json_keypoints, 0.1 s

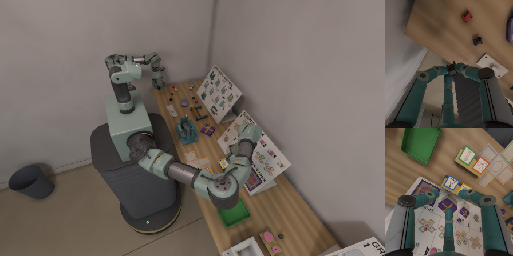R 463 -337 221, 0 0 -100, 0 100 0, 44, tips 0 -30 146, 26 15 147, -26 15 147. L 290 551 135, 0 0 -100, 90 -44 0, 15, tips 0 24 147, 9 -7 147, -9 -7 147. Base. Camera 40 -667 1008, 29 60 -75, 92 -39 4
{"right": {"points": [463.2, -336.8, 340.8, 463.1, -369.2, 221.0, 463.2, -305.3, 220.7], "thumb": [0.0, -30.0, 146.4], "index": [25.7, 15.1, 146.6], "middle": [-25.8, 15.1, 146.7]}, "left": {"points": [290.1, 550.7, 255.2, 306.3, 542.9, 135.2, 274.6, 558.3, 135.1], "thumb": [0.0, 24.5, 147.4], "index": [8.6, -6.9, 147.3], "middle": [-9.0, -6.9, 146.6]}, "base": [0.0, 0.0, 0.000]}

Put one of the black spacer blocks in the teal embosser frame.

{"right": {"points": [462.9, -337.0, 340.8, 463.0, -369.3, 220.9, 463.0, -305.3, 220.7], "thumb": [0.0, -29.5, 146.5], "index": [26.1, 15.3, 146.7], "middle": [-26.1, 15.3, 146.8]}, "left": {"points": [292.2, 535.4, 257.6, 302.2, 531.1, 137.7, 284.0, 541.0, 137.6], "thumb": [0.0, 6.3, 139.3], "index": [8.5, 5.3, 144.3], "middle": [-8.0, 5.4, 143.1]}}
